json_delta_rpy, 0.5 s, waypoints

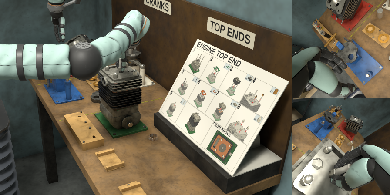R 582 -71 1009, 0 0 -100, 9 100 0, 9, tips 13 28 104, 20 52 105, 5 46 105. L 456 230 1047, -1 -42 -91, 0 -91 42, 32, tips 13 -16 105, 20 -61 105, 5 -62 105. Base. Camera 96 -1165 1477, 42 79 -44, 89 -46 2

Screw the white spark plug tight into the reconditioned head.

{"right": {"position": {"x": -0.5, "y": -1.8, "z": 0.4}, "rotation": {"roll": -0.4, "pitch": -0.5, "yaw": -42.0}, "grip": 0.00, "thumb": {"thumb_x": 1.8, "thumb_y": 19.2, "thumb_z": -6.8}, "index": {"index_x": -1.6, "index_y": -9.7, "index_z": -2.9}, "middle": {"middle_x": -0.5, "middle_y": -7.8, "middle_z": -3.9}}, "left": {"position": {"x": -0.6, "y": -0.5, "z": 0.4}, "rotation": {"roll": 0.0, "pitch": -0.1, "yaw": 0.0}, "thumb": {"thumb_x": -0.4, "thumb_y": 0.3, "thumb_z": 0.0}, "index": {"index_x": 0.2, "index_y": -0.2, "index_z": 0.4}, "middle": {"middle_x": -0.1, "middle_y": -0.3, "middle_z": -0.1}}}
